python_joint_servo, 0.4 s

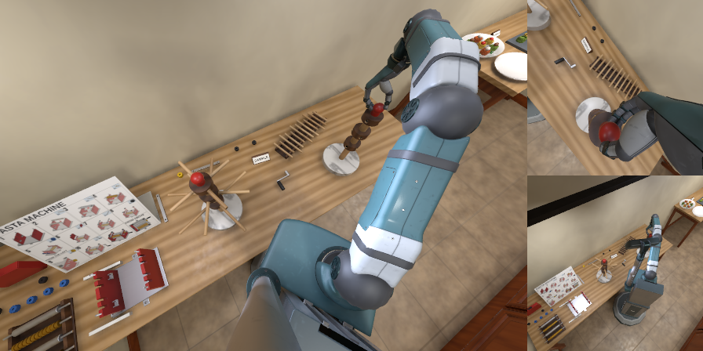R joints -7 46 55 79 -59, 653 52 1236, -25 -55 -80, 33 73 -60, 33, tips 14 22 124, 24 69 125, 6 71 125. Torso joints 807. Base. Camera -6 200 1737, 38 19 -90, 45 -89 0
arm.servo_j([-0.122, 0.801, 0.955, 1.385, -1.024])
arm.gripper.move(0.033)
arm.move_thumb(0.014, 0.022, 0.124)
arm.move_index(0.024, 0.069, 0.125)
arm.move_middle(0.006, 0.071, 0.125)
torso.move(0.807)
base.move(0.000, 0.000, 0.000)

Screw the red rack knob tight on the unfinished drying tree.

arm.servo_j([-0.067, 0.837, 0.898, 1.408, -0.199])
arm.gripper.move(0.018)
arm.move_thumb(0.017, 0.033, 0.122)
arm.move_index(0.023, 0.066, 0.125)
arm.move_middle(0.006, 0.066, 0.124)
